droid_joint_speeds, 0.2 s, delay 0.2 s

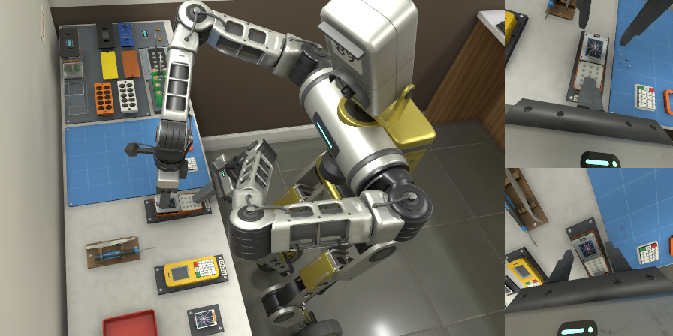R joints 106 28 -114 103 -86 70 -94, 449 -99 67, 11 -2 -99, -24 -97 -1, 60. L joints 87 -7 -113 112 -142 94 -57, 363 -85 27, 71 -6 -70, -9 -100 0, 0. Torso joints 349. Base. Camera 572 534 1006, -30 -54 -78, -93 34 12

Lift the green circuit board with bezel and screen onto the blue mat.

[-0.06, -0.04, -0.03, -0.01, -0.09, -0.05, -0.06, 0.45, 0.00, 0.00, 0.00, 0.00, 0.00, 0.00, 0.00, 1.00, 0.000, 0.000, 0.000, 0.00]
